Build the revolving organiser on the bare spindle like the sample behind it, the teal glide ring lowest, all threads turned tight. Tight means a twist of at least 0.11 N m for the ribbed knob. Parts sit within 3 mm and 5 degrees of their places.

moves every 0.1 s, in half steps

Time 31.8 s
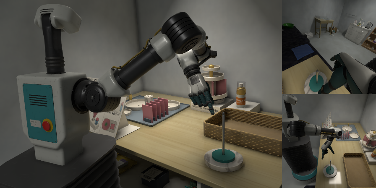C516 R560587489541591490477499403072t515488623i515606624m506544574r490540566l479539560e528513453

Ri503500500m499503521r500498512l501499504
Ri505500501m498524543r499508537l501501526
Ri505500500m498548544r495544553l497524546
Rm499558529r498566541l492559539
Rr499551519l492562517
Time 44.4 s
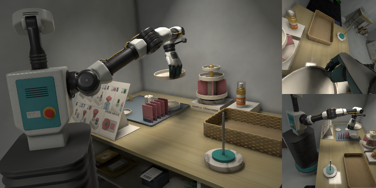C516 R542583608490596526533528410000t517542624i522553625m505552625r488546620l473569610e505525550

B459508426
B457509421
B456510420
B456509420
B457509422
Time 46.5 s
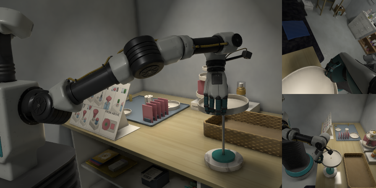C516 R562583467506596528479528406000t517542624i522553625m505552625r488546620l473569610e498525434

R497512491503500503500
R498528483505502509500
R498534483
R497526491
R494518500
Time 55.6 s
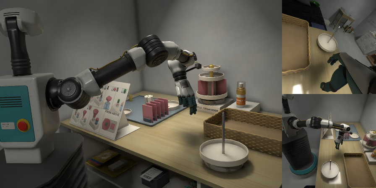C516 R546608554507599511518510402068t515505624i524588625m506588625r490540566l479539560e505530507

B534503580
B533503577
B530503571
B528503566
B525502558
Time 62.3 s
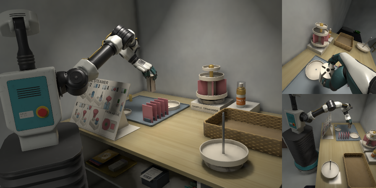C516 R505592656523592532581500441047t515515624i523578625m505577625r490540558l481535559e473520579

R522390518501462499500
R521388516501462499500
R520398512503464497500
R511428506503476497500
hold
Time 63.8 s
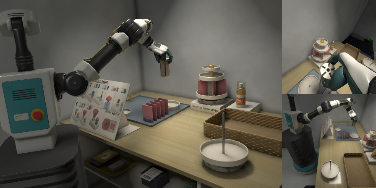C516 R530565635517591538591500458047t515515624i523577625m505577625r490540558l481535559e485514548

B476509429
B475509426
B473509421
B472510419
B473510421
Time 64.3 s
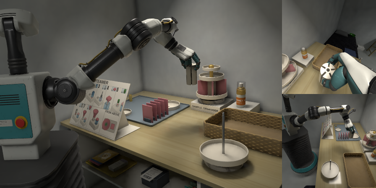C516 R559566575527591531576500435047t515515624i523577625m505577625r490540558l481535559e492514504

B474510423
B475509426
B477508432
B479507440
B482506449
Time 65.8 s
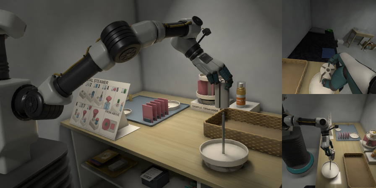C516 R569565490536591520548500412047t515515624i523577625m505577625r490540558l481535559e482514447

R499526476
R499532476500502500500
R497524489
R497520497
R496518501
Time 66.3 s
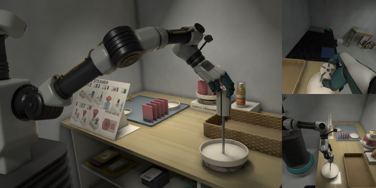C516 R570572486537591520547500412047t515515624i523577625m505577625r490540558l481535559e484518443

R496520498
R496518498
R497510497
hold
R496496498
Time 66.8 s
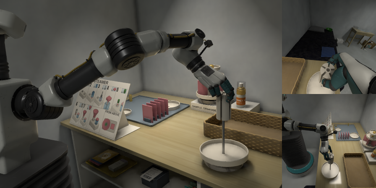C516 R570576486537591520547500412047t515515624i523577625m505577625r490540558l481535559e485520443

hold
hold
hold
R497524497
R497552497
R497572497
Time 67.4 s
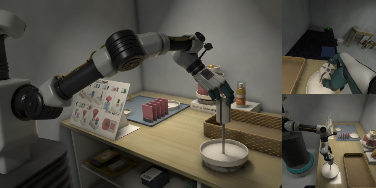C516 R570581486536591520547500412047t516515624i523577625m505577625r490540558l481535559e486522443

R499572499
R497570497
R497572497
R497572497
R497572497
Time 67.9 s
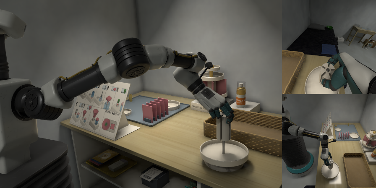C516 R570598486537591520547500412047t516515624i523577625m505576625r490540558l481535559e489528445

R497566497
R497560497
R497546497
R497530497
R496512498
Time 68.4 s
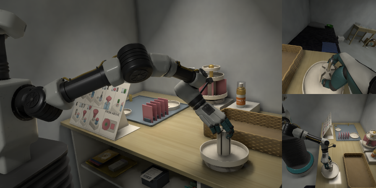C516 R570614486537591519547500412047t516515624i523577625m505576625r490540558l481535559e491532450

R496502498
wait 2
Rt501515498i499492499m500493498l500499501
Rt500499500i500499500m500499500l500501500
Rt500498500i500502500m500502500l500501500
Rt500497500i500504500m500504500l501500500
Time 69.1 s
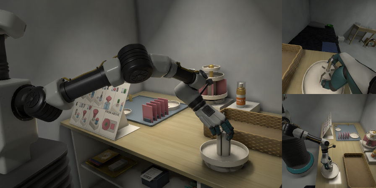C516 R570614486537591519547500412051t516512624i523578625m505578625r490540558l480536559e491532450

Rt500493500i500509500m500509500r500500502l500501500
Rr500500504
Rt499497500i500504500m501504500l500502501
Rl500501500
Rt499502500r500500502l500501500
R497494500l500501500
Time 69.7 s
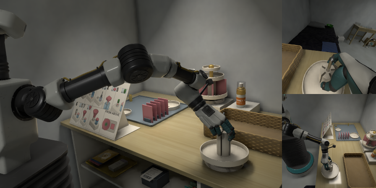C516 R570614486537591519547500412063t515507624i523586625m506585625r490540562l479537560e491532450

R497480500t500501500r500500502l500501500
R496454498r500500502l500501500
R496426498l500501500
R496406498r500500502
R496398498
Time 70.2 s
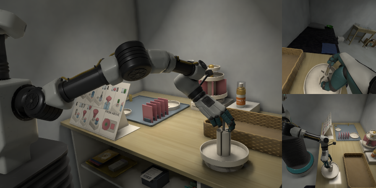C516 R570603486537591520547500412063t515508624i523586625m506585625r491540565l479538560e489529446

R496396498
R496416498
R499452499
R499486499
R499498499
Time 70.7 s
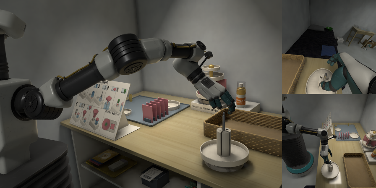C516 R570587486536591519547500412063t515508624i523586625m506585625r491540566l479539560e487524443

hold
R496494501500498500500t500506500i501493500m500494500
R493484510496486504500t500512500i501487500m500488500
R492474521491470508500t500512500i500488500m500488500
R494472525490462510500t500511500i500488500m500488500
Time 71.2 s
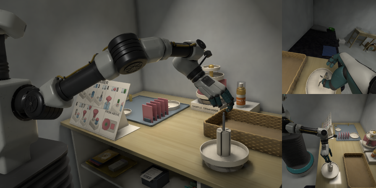C516 R569586488532593520555499416043t515518625i524575625m506575625r491540566l479539560e486523443

R495478527491460511500t500510500i500489500m500488500
R499488525490460512500t500510500i500490500m500490500
R502494526488460511500t500505500i500495500m500495500
R504502524488460508500t500504500i500497500m500498500
R504508524490458507500t500502499m500499500
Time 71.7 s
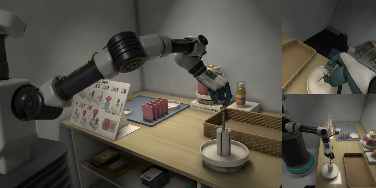C516 R569584495517597519579498439020t515529625i524563625m506563625r491540566l479539560e486522444

R504514524490458507500t501508498i499496499m500496499r499500499l500501498
R505518526490458507500t500503500i499499500m500499500r499500500l500500499
R506522527490458504500t500508498i499497499m500497499r500500499l500500498
R506528527490458504500t499498501i500502501m500502501r500500501l500500501
R505532526491460503500
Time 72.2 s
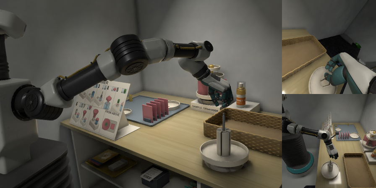C516 R571590501505599514596499471010t515536623i523560625m506560625r490540565l479539559e488525447

R504536527490460501500
R502540531489458500500m500501500
R499544534489458500500t500499500
R495546535490458498500
R489552535490458498500
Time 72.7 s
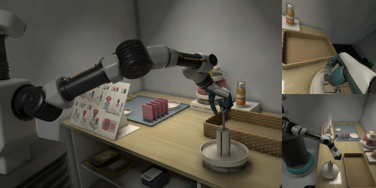C516 R572601509501600506600499506016t515532624i523562626m506563625r490540566l478539560e490529452

R482558539492458500500
R478558538492462500500
R482538525494476500500
hold
R494496500501498499500
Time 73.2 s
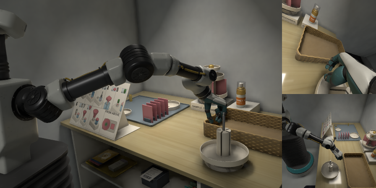C516 R569612516500600499595500530016t515532624i523562626m506563625r490540566l478539560e492533457

hold
R496496498
hold
hold
B501500503
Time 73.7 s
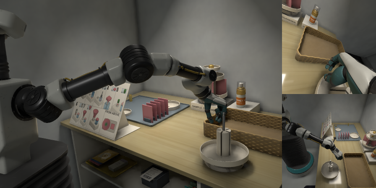C516 R569612516501600500595499531016t515532624i523562626m506563625r490540566l478539560e492533457

B504501513
B509502528
B514502543
B518503555
B521504565
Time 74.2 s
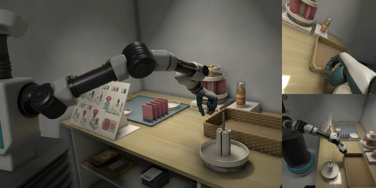C516 R564612544501600500591499542016t515532624i523562626m506563625r490540566l478539560e493533477

B523505571
B524505574
B524505575
B522505570
B521504565
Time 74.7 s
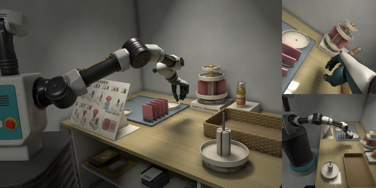C516 R539612605501600500577500564016t515532624i523562626m506563625r490540566l478539560e489533521

B518504555
B514503543
B509502528
B504500513
hold
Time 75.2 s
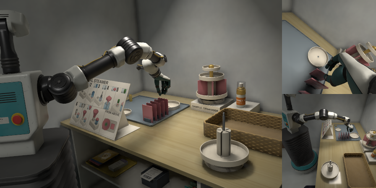C516 R520612634501600500567500574016t515532624i523562626m506563625r490540566l478539560e482533544

hold
hold
hold
R499526499
R503552494500502500500
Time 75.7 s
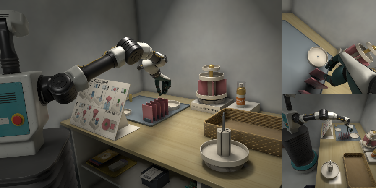C516 R520613633501600500567499574016t515532624i523562626m506563625r490540566l478539560e482534544

R504558490
R500536494
R497514494500500500500
hold
hold
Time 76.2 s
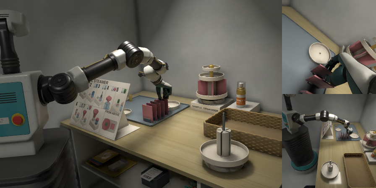C516 R521622633500600500568500573016t515532624i523562626m506563625r490540566l478539560e482538546

hold
R497496497
Rt501509499i498493498m498493497
hold
Rt501510499i498493498m499493497
Rt502510498i499493497m500493497
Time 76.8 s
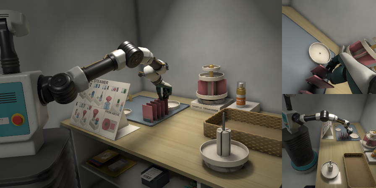C516 R521623633500600500568500573002t516539624i521556624m505556623r490540566l478539560e482538547

Rt502511497i499493497m500493496
Rt502514495i500493497
Rt502516494i500493497m500493496
hold
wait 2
R497464497
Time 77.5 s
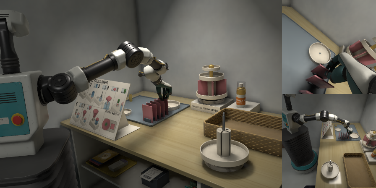C516 R521622633500600500568500573000t516541624i522555623m504555622r490540566l478539560e482538547

R497432497500502500500
R502400496500508500500
R503390492499516501500
R502382484498528504500
R495384474498536507500
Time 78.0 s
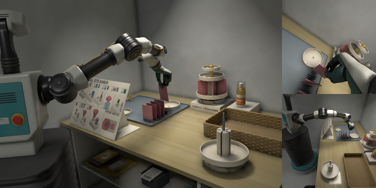C516 R522601632499600499575501566000t516541624i522555623m504554621r490540566l478539560e481529542

R490384463497542508500
R483386456497542508500
R480386450498542507500
R477386447500544506500
R474386447498544504500
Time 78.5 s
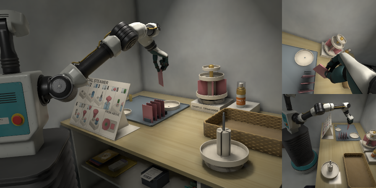C516 R519574622492600501593507536000t516541624i522555623m504554621r490540566l478539560e478517535

R474394453498540504500
R481426468497526503500
R489468486499512501500
hold
hold
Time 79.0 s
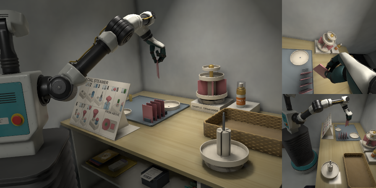C516 R516560616491600502598509518000t516541624i522555623m504554621r490540566l478539560e475511532

hold
hold
R496494496
hold
hold
R497496497
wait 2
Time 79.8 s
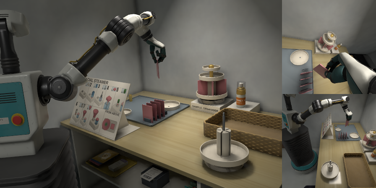C516 R515560616491600502598509518000t516541624i522555623m504554621r490540566l478539560e475511532

B500500497
B500500490
B500500478
B500500466
B500500455
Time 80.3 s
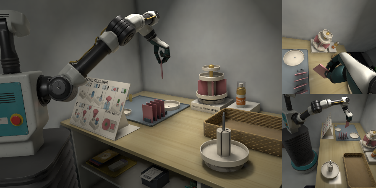C516 R522560607491600502599509512000t516541624i522555623m504554621r490540566l478539560e477511526

B500499446
B500499437
B501499431
B501500425
B500500420
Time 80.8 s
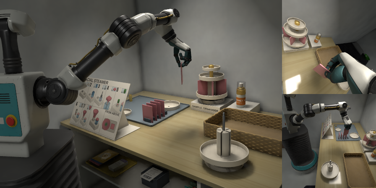C516 R546560569491600504599509489000t516541624i522555623m504554621r490540566l478539560e483511501

B500500418
B500499419
B501499421
B501499427
B500500431
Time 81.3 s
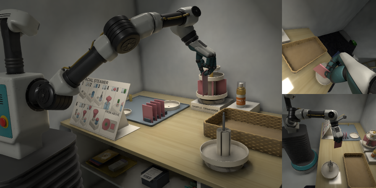C516 R561560515493600507592509461000t516541624i522555623m504554621r490540566l478539560e481511468

B500500438
B500500447
B500499457
B500499468
B500500479
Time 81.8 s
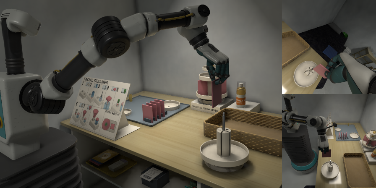C516 R562560479494600508583509445000t516541624i522555623m504554621r490540566l478539560e475511448

hold
hold
hold
hold
hold
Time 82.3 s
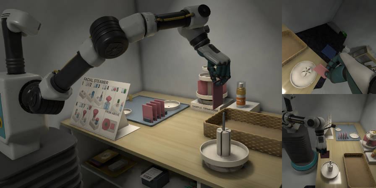C516 R562560477495600508582509443000t516541624i522555623m504554621r490540566l478539560e474511447

R495518489503492497500
R493540481507484496500
R493560481507486496500
R496564490506492497500
R496568498
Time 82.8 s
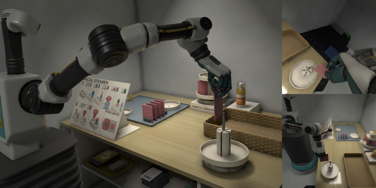C516 R562569474496599511586509450000t516541624i522555623m504554621r490540566l478539560e474517437

R496570501
R496570501
R497566500
R496554498
R496542498
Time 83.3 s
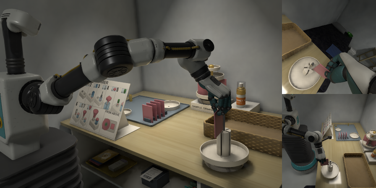C516 R562588474496599511587509451000t516541624i522555623m504554621r490540566l478539560e477524434

R497546503
R498562504
R501576504
R501576504
R501564504
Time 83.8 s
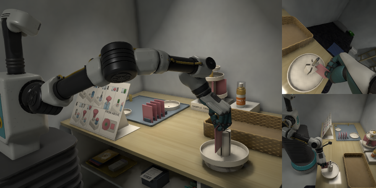C516 R562602475496599511587509451000t516541624i522555623m504554621r490540566l478539560e481528436

R498548504499500501500
R497534503496500501500
R497526503494500503500
R499514501
hold
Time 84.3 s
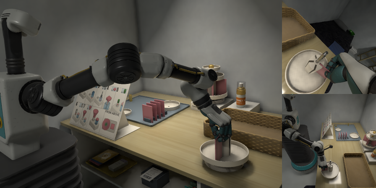C516 R563613476494599508586509451000t516541624i522555623m504554621r490540566l478539560e484530442

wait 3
Rt501512496i499495498m500496498
R497496500t500504499i500498500m500499500
Rt500499500i500501500m500501500
R496488498t500497500i500503500m500503500
R494456500t500497500i500503500m500503500
R493420501499498501500
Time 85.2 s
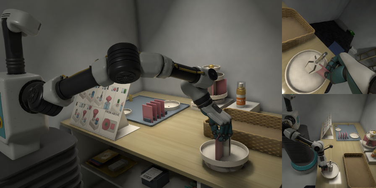C516 R563611475494599509586509450005t516538624i522558624m504556621r490540566l478539560e483529441

R477402511497488503500t500495500m500502501
R461404520494478506500t499495500i501501501m501502502
R457406536496470507500i502502501m502503503
R464408543498468507500i502503501m502503502
R478438532500478506500m501503502
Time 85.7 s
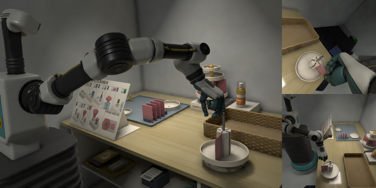C516 R556589481489599504593512466013t515532624i523560625m506560624r490540566l478539560e477521437

R488472514t500499500
hold
hold
hold
hold
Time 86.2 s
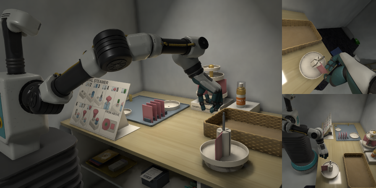C516 R555586483487599504595513470016t515531624i524562625m506562626r490540566l478539560e477519438

hold
R497496500
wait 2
B500500503
R497496500 B500500510
B499500522
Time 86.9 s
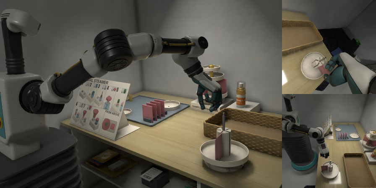C516 R555585486487599504595513472016t515531624i524562625m506562626r490540566l478539560e477519439

B499500534
B499500545
B499500555
B499500563
B499500570
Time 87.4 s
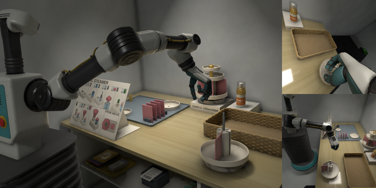C516 R552585521487599501599513491016t515531624i524562625m506562626r490540566l478539560e484519458

B499500575
B498500578
B498500580
B499500579
R497496497 B499500577
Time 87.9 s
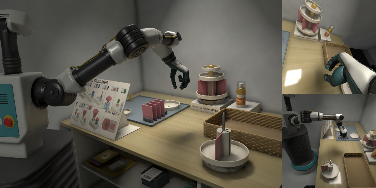C516 R538585566487599498598513516016t515531624i524562625m506562626r490540566l478539560e489519490

B499500575
B498500567
B499500561
B499500551
B499500542
